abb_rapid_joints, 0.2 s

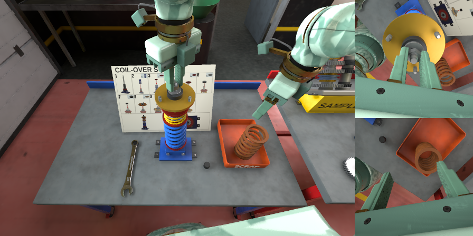R joints 131 72 -122 128 123 -93 41, 394 -303 308, 9 7 -99, 64 -77 0, 70. L joints 129 -3 -112 81 151 -90 132, 454 -60 375, 1 1 -100, 54 -84 0, 19. Torso joints 311. Base. Head -10 53. Camera 149 -13 639, 59 -11 -80, -17 -98 0
T_ROB_R: MoveAbsJ [131.0,71.5,-121.9,128.3,123.3,-92.5,41.4], vmax, fine, tool0;
T_ROB_R: g_MoveTo 70.0;
T_ROB_L: MoveAbsJ [128.9,-2.5,-111.8,80.6,151.2,-90.2,132.2], vmax, fine, tool0;
T_ROB_L: g_MoveTo 18.6;
Set_torso [311.3];
Set_base [0.0,0.0,0.0];
Set_head [-10.1,53.0];

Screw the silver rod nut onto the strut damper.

T_ROB_R: MoveAbsJ [131.1,71.5,-121.9,128.3,123.4,-92.6,41.4], vmax, fine, tool0;
T_ROB_L: MoveAbsJ [129.0,-2.4,-111.9,80.5,151.3,-90.1,133.0], vmax, fine, tool0;
T_ROB_L: g_MoveTo 0.2;
Set_head [-9.9,53.0];
